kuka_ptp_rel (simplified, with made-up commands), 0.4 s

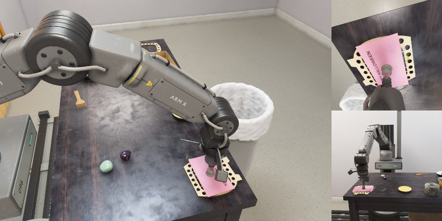R joints 11 61 5 68 -6 51 -97, 654 -91 8, 0 -1 -100, -100 -3 0, 0. Torso joints 416. Base. Camera 433 -506 596, 18 76 -63, 97 -23 -1

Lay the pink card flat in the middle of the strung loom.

GRIP(40.0)
